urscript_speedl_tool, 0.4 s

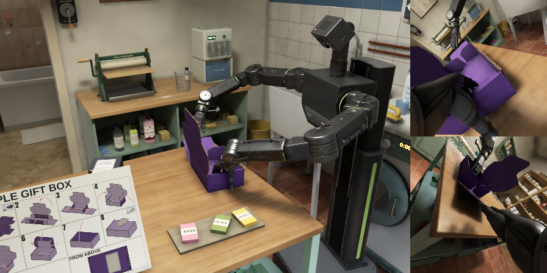R -56 732 1655, -21 97 -15, -19 -19 -96, 25, tips 47 87 63, 22 120 82, 3 129 86, -15 120 83, -33 102 73. L 65 737 1217, 0 100 0, 35 0 -94, 81, tips 12 11 103, 18 -89 104, 3 -90 106, -11 -90 102, -24 -88 86. Base. Camera 765, -1 41 91, 100 3 0

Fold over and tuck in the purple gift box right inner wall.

speedl(in_tool([0.024, 0.011, 0.063, -0.10, 0.05, 0.02]), a=5) # right
rq_move(179) # right
set_thumb([0.000, 0.001, 0.000]) # right
set_index([0.000, 0.000, 0.000]) # right
set_middle([0.000, 0.000, 0.000]) # right
set_ring([0.000, 0.000, 0.000]) # right
set_little([0.000, 0.000, 0.000]) # right
speedl(in_tool([-0.001, -0.002, 0.020, 0.00, 0.00, 0.00]), a=5) # left
rq_move(0) # left
set_thumb([0.000, 0.000, 0.000]) # left
set_index([0.000, 0.000, 0.000]) # left
set_middle([0.000, 0.000, 0.000]) # left
set_ring([0.000, 0.000, 0.000]) # left
set_little([0.000, 0.000, 0.000]) # left
set_base([0.000, 0.000, 0.000])
